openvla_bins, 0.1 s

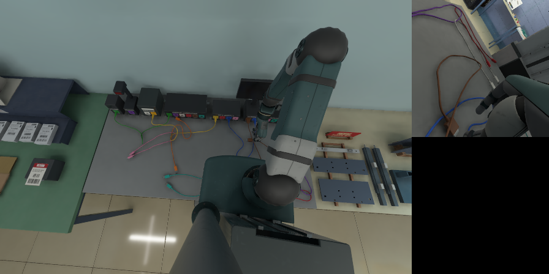R 273 -8 885, -22 31 92, 3 95 -31, 19, tips 15 23 125, 15 70 126, 6 43 74. Base. Head 9 69. Camera 903, 0 -36 -93

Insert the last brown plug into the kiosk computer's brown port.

126 130 133 124 130 127 51 128 128 128 128 128 128 128 128 128 128 128 128 128 128
